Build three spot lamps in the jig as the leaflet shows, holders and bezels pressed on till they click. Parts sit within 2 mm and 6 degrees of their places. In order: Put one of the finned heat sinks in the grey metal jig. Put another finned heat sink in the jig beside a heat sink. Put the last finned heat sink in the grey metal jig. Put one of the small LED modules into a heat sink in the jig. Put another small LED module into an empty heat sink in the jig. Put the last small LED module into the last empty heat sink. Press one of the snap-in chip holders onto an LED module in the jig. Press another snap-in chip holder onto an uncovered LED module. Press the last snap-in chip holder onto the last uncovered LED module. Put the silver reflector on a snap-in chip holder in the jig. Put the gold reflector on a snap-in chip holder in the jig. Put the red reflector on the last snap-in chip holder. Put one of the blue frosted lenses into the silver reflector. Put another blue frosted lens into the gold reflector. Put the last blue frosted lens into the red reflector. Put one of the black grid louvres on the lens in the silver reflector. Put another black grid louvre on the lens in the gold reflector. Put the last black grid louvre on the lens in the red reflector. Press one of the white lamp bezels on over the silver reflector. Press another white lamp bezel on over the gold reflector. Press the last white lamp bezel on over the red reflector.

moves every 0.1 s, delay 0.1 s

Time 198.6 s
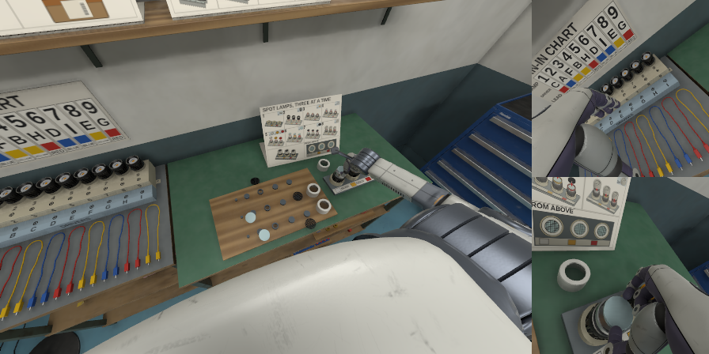C556 R585663370491599505547500588025t517519607i516574608m506545565r490542557l478541552e618594275 L355586269500600500538500407096t515512623i521394624m504394625r487393622l472396602e373584179 E478555

R499506500
hold
hold
hold
Rt499502499i500498499
Rt501500500i500499500
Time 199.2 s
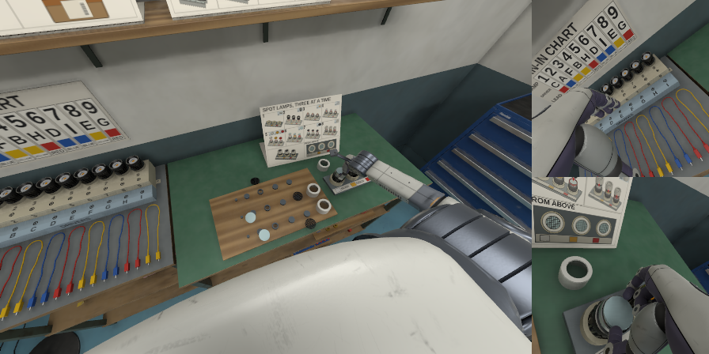C556 R585665370491599505547500588025t517519607i516574608m506545565r490542557l478541552e617596275 L355586269500600500538500407096t515512623i521394624m504394625r487393622l472396602e374584179 E478555

Rt499498501i500502500
Rt499496502i499504500
Rt499497501i499505500m500499502r500499502l500500501
Rt500498500m500499505r500499504l500499504
Rm500500506l500499503
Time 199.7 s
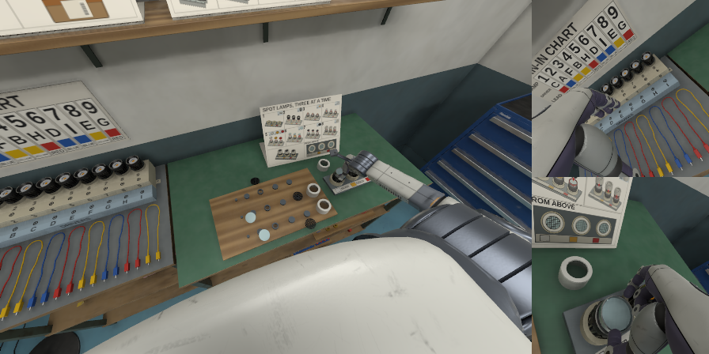C556 R585665370491599505547500588030t516516608i516579608m506544567r490541559l478541553e617596275 L355586269500600500538500407096t515512623i521394624m504394625r487393622l472396602e374584179 E478555

Rt500500499i500500499m500500506l501498503
Rm500500504r500500502l501499503
Rm500499503l501499503
R500498500r500500502
R500494500m500500501r500500502l500500502
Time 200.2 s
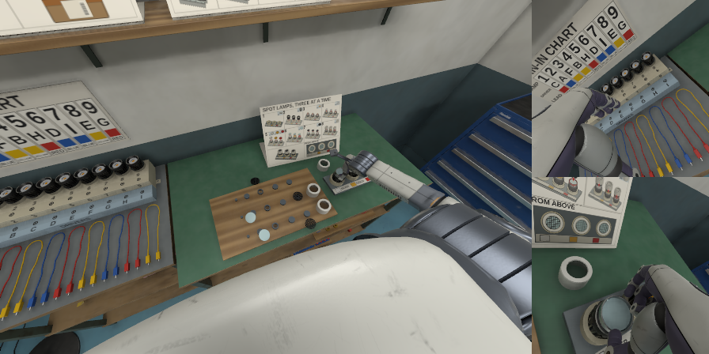C556 R585665370491599505547500588030t516516607i516579607m506543574r490541563l479539558e617596274 L355586269500600500538500407096t515512623i521394624m504394625r487393622l472396602e374584179 E478555

R500491500r500500502
R500488500r500500502
R500490500
Rr500499501
hold
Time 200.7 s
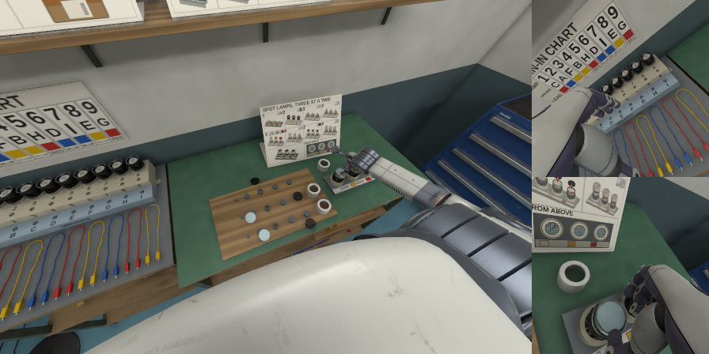C556 R585661370491599505547500588030t516516607i516579607m506544574r490541565l478539560e619594275 L355586269500600500538500407096t515512623i521394624m504394625r487393622l472396602e374584179 E478555

hold
R492499494500499501500
R483499487500498501500
R471499477501496501500e501503489
R463499470502495501500e500506486
R456500465503493502500e499508483
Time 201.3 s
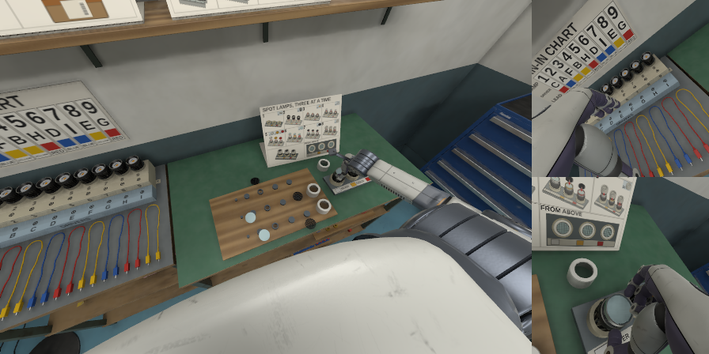C556 R580660365490599505545500589030t516516607i516579607m506544574r490540566l478539560e619594273 L355586269500600500538500407096t515512623i521394624m504394625r487393622l472396602e373584179 E478555

R453500462503493502500e496512481
R452501462503492502500e494514481
R451502461503491502500e491517481
R452504462503491502500e489518481
R452505462504491502500e487519480
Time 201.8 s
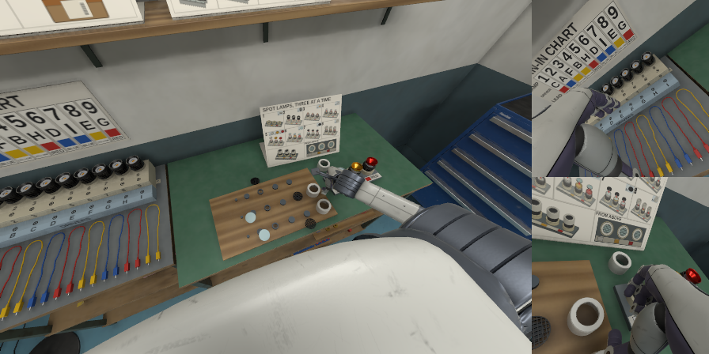C556 R555660346486599509532496595030t516516607i516579607m506544574r490540566l478539560e615602262 L355586269500600500538500407096t515512623i521394624m504394625r487393622l472396602e373584179 E478555

R452506462504491502500e485520480
R453508462504490502500
R453509462503490502500
R452511462503490503500
R452512462503491503500e477520477
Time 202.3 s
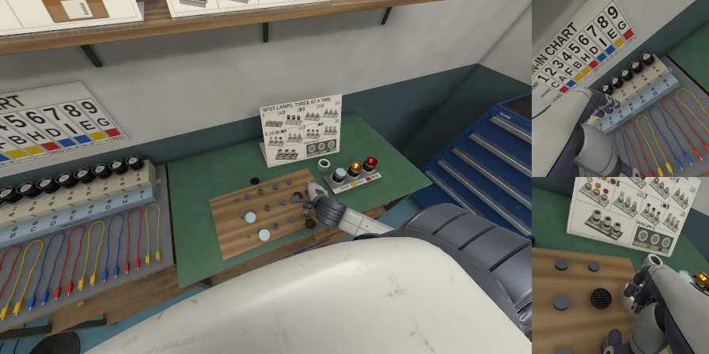C556 R535663330482598512519491598030t516516607i516579607m506544574r490540566l478539560e609610254 L355586269500600500538500407096t515512623i521394624m504394625r487393622l472396602e374584179 E478555

R453514463504492502500e477519478
R453515463504492502500
R454515464503492502500
R457515465502492502500
R461514468502494502500
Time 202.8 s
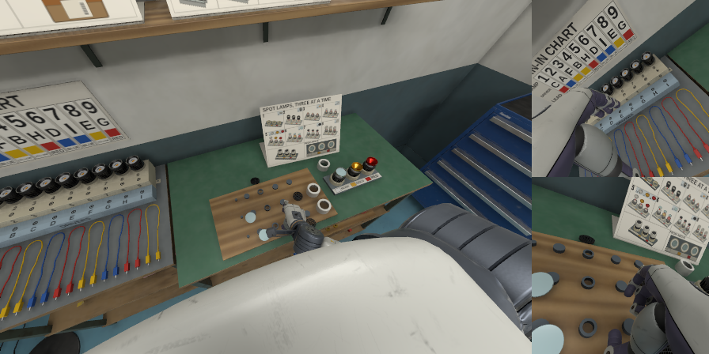C556 R512670312477596515506486599030t516516607i516579607m506544574r490540566l478539560e597619243 L355586269500600500538500407096t515512623i521394624m504394625r487393622l472396602e373584179 E478555

R470511475502496501500e482509487
R479508483501497501500e487506493
R489504492
hold
hold
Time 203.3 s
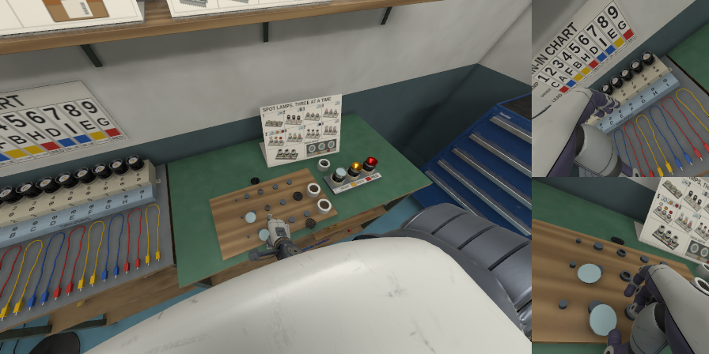C556 R499674302474595516499483599030t516516607i516579607m506544574r490540566l478539560e588623237 L355586269500600500538500407096t515512623i521394624m504394625r487393622l472396602e374584179 E478555

hold
R498508501
R496516502499500501500
R494522504
R495521504
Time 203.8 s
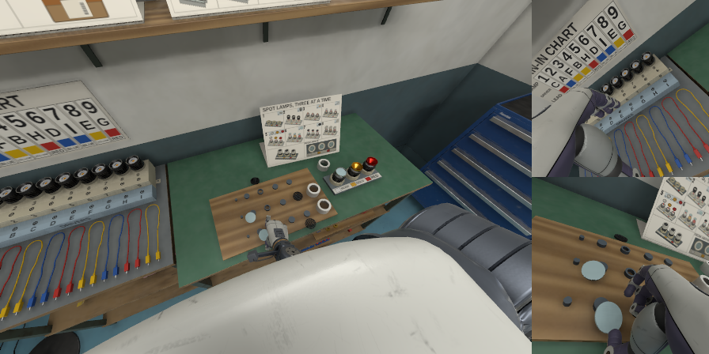C556 R497678302473595515499484599030t516516607i516579607m506544574r490540566l478539560e587624237 L355586269500600500538500407096t515512623i521394624m504394625r487393622l472396602e373584179 E478555

R496516503
R498510501
R499504501
hold
hold
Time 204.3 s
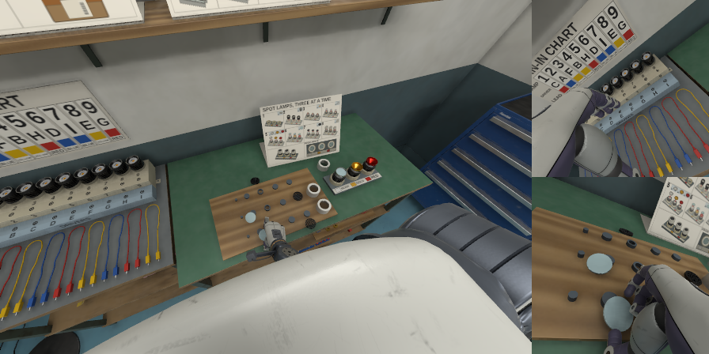C556 R496684303473595515499484599030t516516607i516579607m506544574r490540566l478539560e584625237 L355586269500600500538500407096t515512623i521394624m504394625r487393622l472396602e373584179 E478555

hold
Rt501505499i501495500
hold
Ri501495500
Rt500501500i500498500
Rm500500499
Rt500503499i500496499m500500497r500500497l501501498
hold
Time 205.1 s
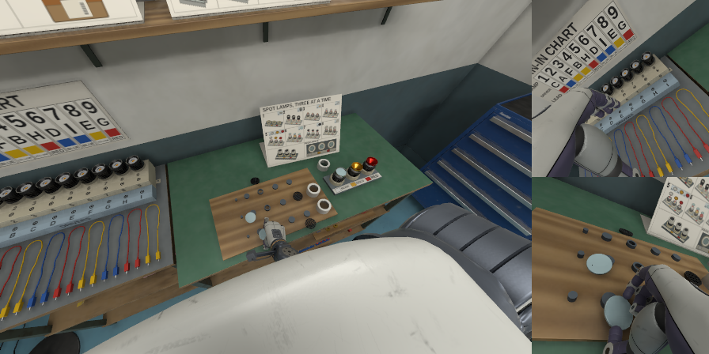C556 R496684303473595515499484599025t517519606i516574607m506544574r490540566l478539559e584625237 L355586269500600500538500407096t515512623i521394624m504394625r487393622l472396602e373584179 E478555

Rt500504499m500500497r500500497l501501497
Rm500500497r500500497
Rm500500497l500500498
Rm500500497r500500497l500500498
hold
R500498500m500500497r500501498l500501498
R500496500
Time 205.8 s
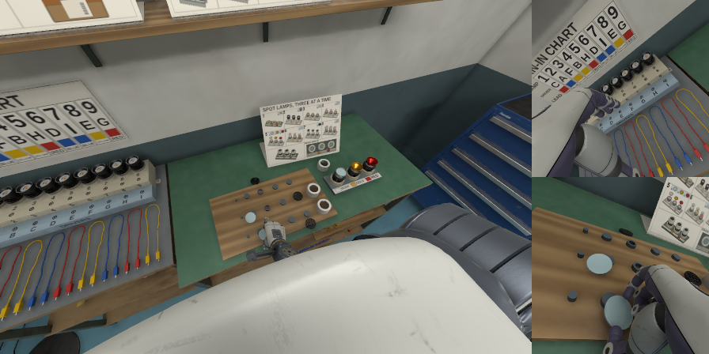C556 R496684303473595515499484599025t517519606i516574608m506544567r490540560l479540555e584625237 L355586269500600500538500407096t515512623i521394624m504394625r487393622l472396602e373584179 E478555

R500492500
R501489501m500501499r500501499l500501499
R506486504e509497506
R514485510499501500500
R526485518499502499500
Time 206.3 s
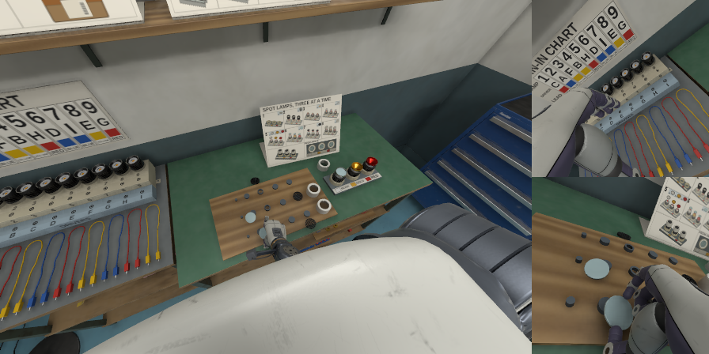C556 R497680303473595515499484599025t517519606i516574608m506545565r490541558l478542553e586625238 L355586269500600500538500407096t515512623i521394624m504394625r487393622l472396602e374584179 E478555

R537485526498503498500
R545485531498504498500e533482522
R548483533498504498500e536478525
R549484534498504497500e535476526
R549485534498504497500e533474524
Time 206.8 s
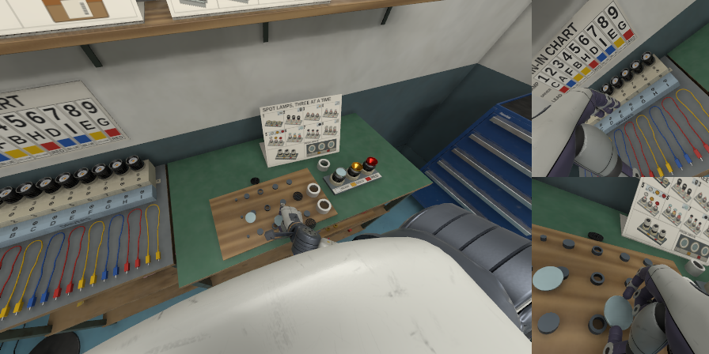C556 R514672315476596514504487599025t517519606i516574608m506545564r490541558l478542553e599618246 L355586269500600500538500407096t515512623i521394624m504394625r487393622l472396602e374584179 E478555

R549485534497505497500e532472525
R549486534497505497500e530469524
R550486535497505497500e529467525
R550488535497505497500e527465524
R550489535497506497500e524464523
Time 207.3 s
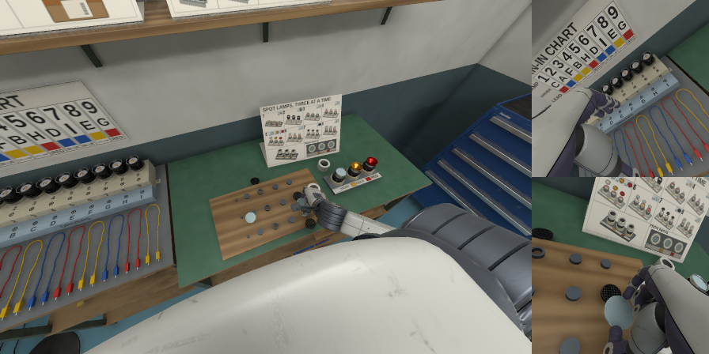C556 R538666331481598511510491599025t517519606i516574608m506545564r490541558l478542553e614604258 L355586269500600500538500407096t515512623i521394624m504394625r487393622l472396602e374584179 E478555

R550490535498506497500e520464522
R550490535498505497500
R550492535497505497500
R551493535497505497500
R551494535497505497500
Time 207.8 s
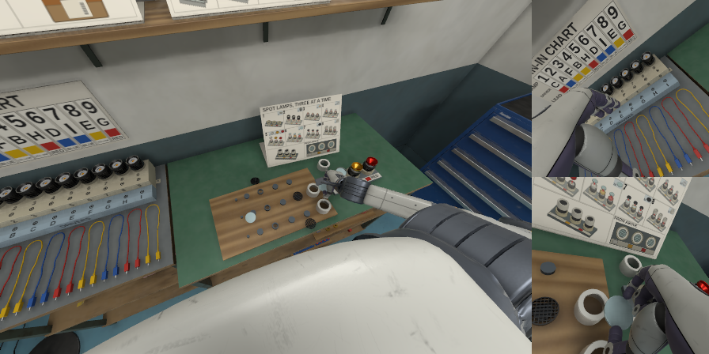C556 R562661348487599508519495598025t517519606i516574608m506545564r490541558l478542553e624587269 L355586269500600500538500407096t515512623i521394624m504394625r487393622l472396602e374584179 E478555

R550495535498505497500e507469521
R550495535498505497500e504472522
R550496535498505497500
R550497535498504497500
R548497533498504497500
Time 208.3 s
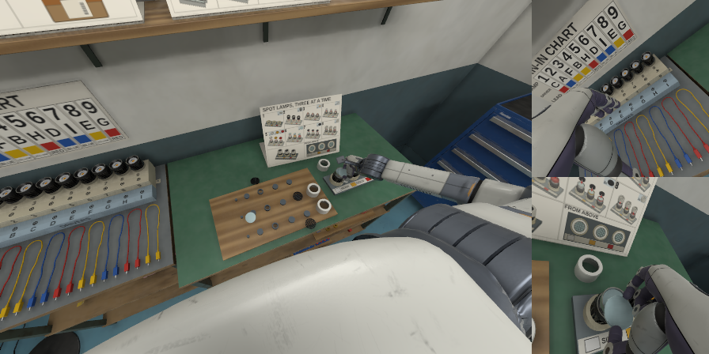C556 R586659364492600504527498596025t517519606i516574608m506545564r490541558l478542553e627573278 L355586269500600500538500407096t515512623i521394624m504394625r487393622l472396602e373584179 E478555

R543498530498503498500
R534498523499503498500
R524499516
R513500508500501499500
hold
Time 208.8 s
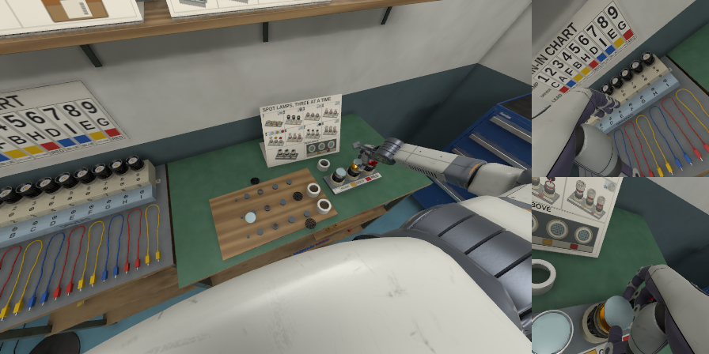C556 R606658378495600502531500595025t517519606i516574608m506545564r490541558l478542553e625571284 L355586269500600500538500407096t515512623i521394624m504394625r487393622l472396602e373584179 E478555

hold
hold
R500506499500500501500
R501513499
R501517499
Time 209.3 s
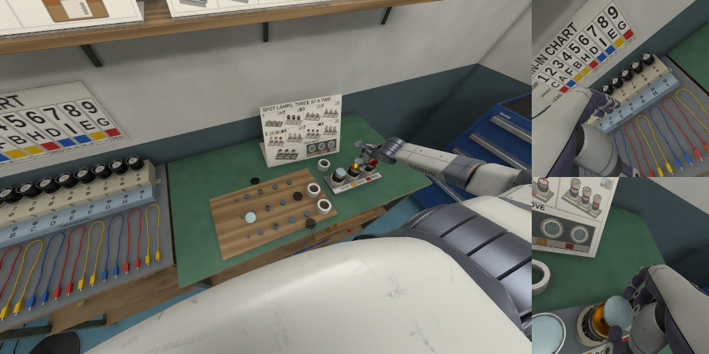C556 R606660378494600502532500595025t517519606i516574608m506545564r490541558l478542553e625573284 L355586269500600500538500407096t515512623i521394624m504394625r487393622l472396602e374584179 E478555

R500515500
R500512500
R500508500
hold
hold
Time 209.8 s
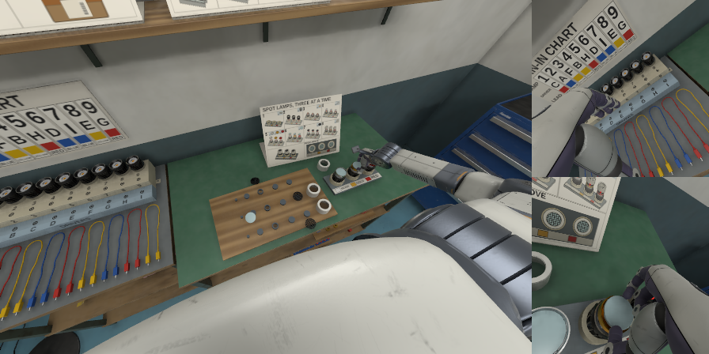C556 R606665378494600502531500595025t517519606i516574608m506545564r490541558l478542553e623578283 L355586269500600500538500407096t515512623i521394624m504394625r487393622l472396602e373584179 E478555

hold
Rt499503500r500501499
Rt500501500i500499500r500501500
Rt500499500i500501500r500499500
Rt500497501i500504500r500499500
hold
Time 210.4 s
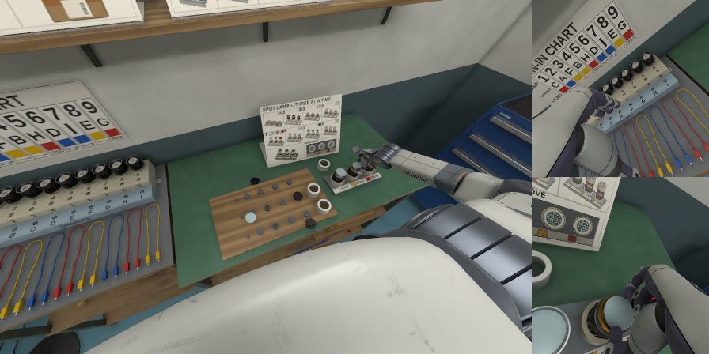C556 R606665378494600502531500595025t516519607i516574608m506545564r490542558l478542552e623578283 L355586269500600500538500407096t515512623i521394624m504394625r487393622l472396602e373584179 E478555

Rt500498500m500499504r500500502l500500502
Rm500499507r500501504l501497503
Rt500499500m500499507r500499506l500499503
Rm500500505
Rr500499503l500500502
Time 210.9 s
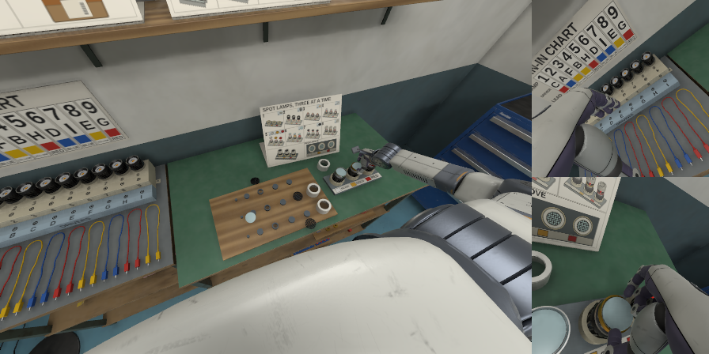C556 R606665378494600502531500595029t516516607i516578608m506543571r490541562l478540555e623578283 L355586269500600500538500407096t515512623i521394624m504394625r487393622l472396602e373584179 E478555

R500499500m500500502r500500502
R500496500r500500502l500500502
R500492500l500500502
R500489500
R500489500l501499501
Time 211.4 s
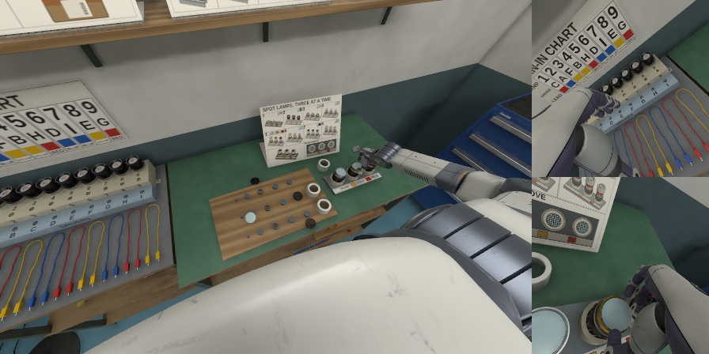C556 R606664378494600502531500595030t516516607i516578608m506543574r490540566l478540558e624577283 L355586269500600500538500407096t515512623i521394624m504394625r487393622l472396602e373584179 E478555

R500492500l501499501
hold
R500499500
hold
hold
hold
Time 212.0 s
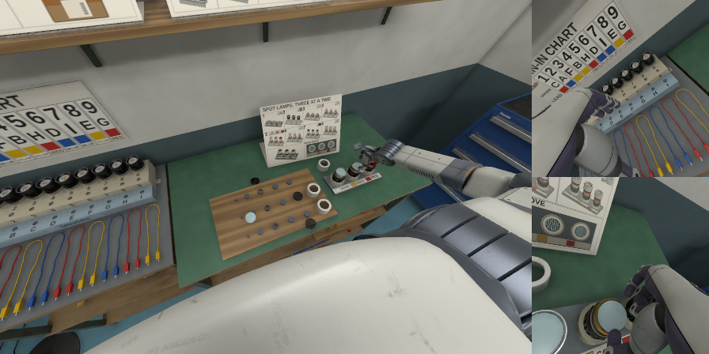C556 R606661378494600502531500595030t516516607i516578608m506543574r490540566l479539560e625574284 L355586269500600500538500407096t515512623i521394624m504394625r487393622l472396602e373584179 E478555

R500500500500507500500
R500501500500514500500
R499501500500519500500
R499501500500520500500
R499500500500521500500
R500501500500521500500
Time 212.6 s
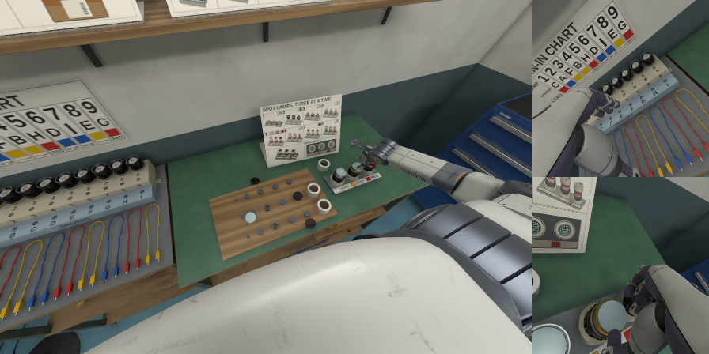C556 R606661378494600503554500584030t516516607i516578608m506543574r490540566l479539560e622582282 L355586269500600500538500407096t515512623i521394624m504394625r487393622l472396602e373584179 E478555

R500501500500521500500
R500501500500521499500e489517505
R500501499500521499500
R499501500500521499500
R499501500500521500500
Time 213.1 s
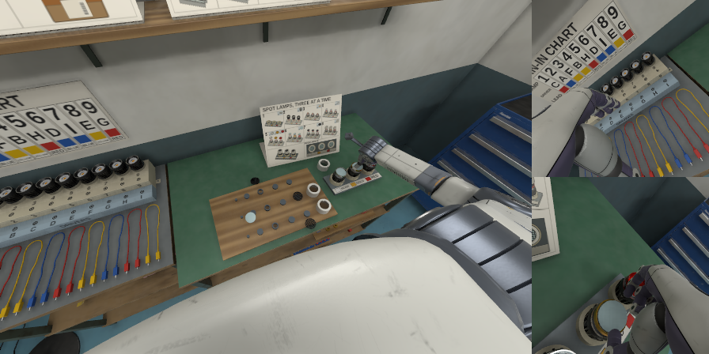C556 R606661378496600505577500564030t516516607i516578608m506543574r490540566l479539560e618589284 L355586269500600500538500407096t515512623i521394624m504394625r487393622l472396602e373584179 E478555

R499501500500521500500
R500501500499521500500
R500501500499521500500
R500501500500518500500
R500501499500516499500
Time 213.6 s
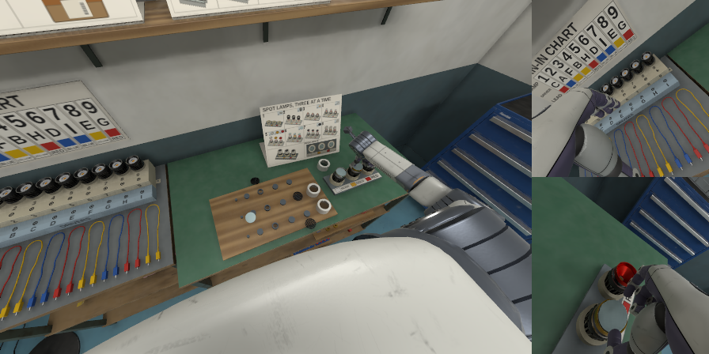C556 R606661378498600505595500530030t516516607i516578608m506543574r490540566l479539560e609599290 L355586269500600500538500407096t515512623i521394624m504394625r487393622l472396602e373584179 E478555

R500501499500514499500
R499501500499512500500
R500505500499509500500
R500508500500506500500
R500509500
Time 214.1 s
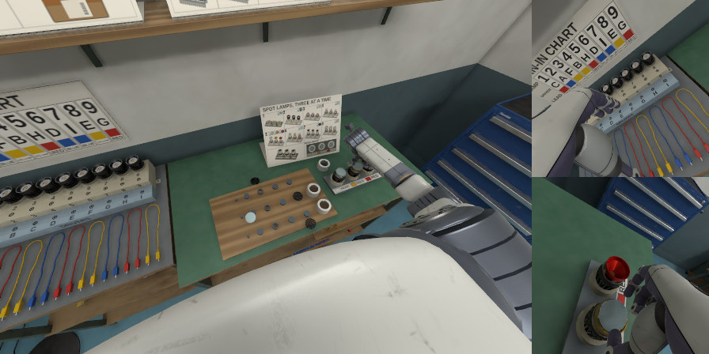C556 R606663378499600505599500511030t516516607i516578608m506543574r490540566l479539560e603603293 L355586269500600500538500407096t515512623i521394624m504394625r487393622l472396602e374584179 E478555

R500506500
R500504500
hold
hold
hold
